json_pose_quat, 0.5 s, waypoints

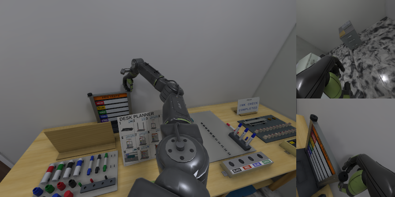R 479 -683 327, -2 -1 -100, 94 -33 -2, 34, tips 15 22 124, 24 72 125, 6 71 126, -10 41 66, -21 39 59. L 521 566 351, -2 -3 -100, -66 -75 4, 19, tips 17 -23 106, 17 -71 108, 6 -44 74, -10 -40 66, -21 -39 60. Base. Head -66 31. Camera 58 -83 681, 34 -78 -52, -92 -40 0
{"right": {"position": [0.479, -0.683, 0.327], "rotation": [0.002, -0.816, -0.578, 0.010], "gripper": 0.034, "thumb": [0.015, 0.022, 0.124], "index": [0.024, 0.072, 0.125], "middle": [0.006, 0.071, 0.126], "ring": [-0.010, 0.041, 0.066], "little": [-0.021, 0.039, 0.059]}, "left": {"position": [0.521, 0.566, 0.351], "rotation": [0.017, 0.937, -0.350, -0.007], "gripper": 0.019, "thumb": [0.017, -0.023, 0.106], "index": [0.017, -0.071, 0.108], "middle": [0.006, -0.044, 0.074], "ring": [-0.010, -0.040, 0.066], "little": [-0.021, -0.039, 0.060]}, "base": [0.000, 0.000, 0.000], "head": [-1.158, 0.547]}

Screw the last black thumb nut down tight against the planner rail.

{"right": {"position": [0.480, -0.682, 0.327], "rotation": [0.003, -0.736, -0.677, 0.008], "thumb": [0.014, 0.022, 0.124]}, "left": {"rotation": [0.014, 0.935, -0.353, -0.009], "gripper": 0.020, "middle": [0.006, -0.044, 0.073], "ring": [-0.010, -0.041, 0.064]}, "head": [-1.155, 0.547]}
